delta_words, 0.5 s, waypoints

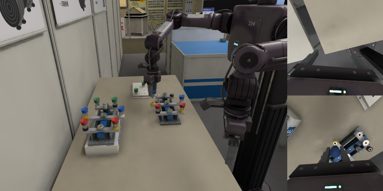R 42 477 1019, 0 100 1, 57 -1 82, 32. L 257 419 482, 0 100 0, 30 0 95, 110. Base. Camera 609, -1 44 90, 100 2 0

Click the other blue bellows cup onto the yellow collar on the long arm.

R right 1 down 31 tipnear 1 close 32 L right 0 tipaway 0 B500500500
